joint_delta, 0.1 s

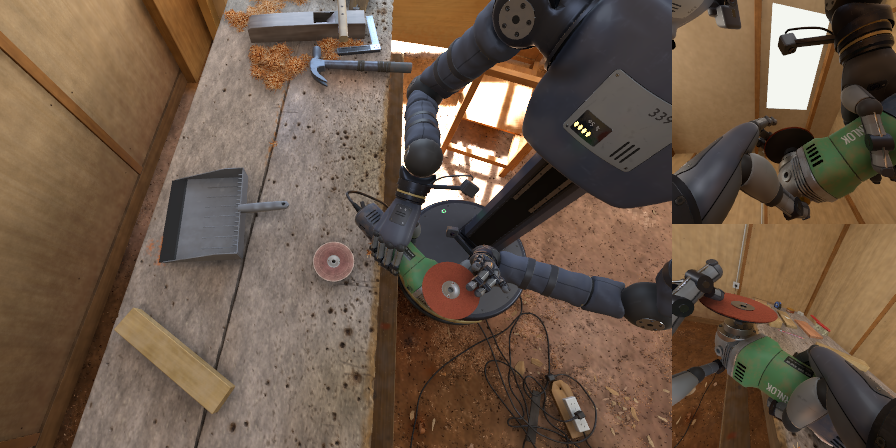R joints -1 28 -24 132 19 -59 31, 438 -82 123, 20 38 -90, 93 22 30, 27, tips 22 26 121, 19 74 124, 4 61 122, -11 65 121, -28 69 109. L joints 7 16 -68 88 50 86 -60, 415 24 171, 98 0 21, 21 -4 -98, 96, tips 17 9 123, 25 -131 109, 4 -99 124, -13 -99 120, -37 -121 89. Torso joints 720. Camera 659 -17 793, -23 -31 -92, -77 63 -1

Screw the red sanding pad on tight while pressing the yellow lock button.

R501504503508508498503485t500546476i502468490m501495497r500500500l501499500 L499500499500499501500498t496494500i500498499m500514500r501517501l500500500
